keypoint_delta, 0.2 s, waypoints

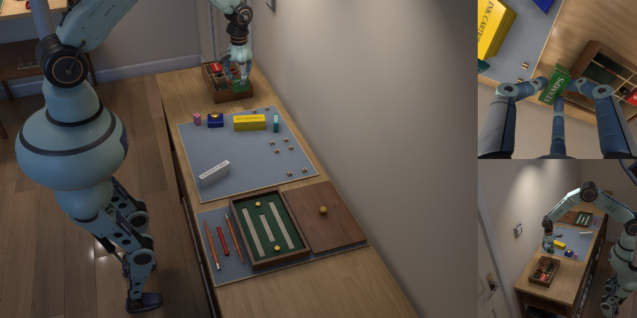R -22 841 1352, -1 100 -1, -25 1 97, 29, tips 0 -26 147, 17 13 145, -17 12 145. Base. Camera 952, -2 67 74, 100 3 0

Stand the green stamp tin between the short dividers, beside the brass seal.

R488500552498501506505500499t500502499i502499500m498499501 B500499500
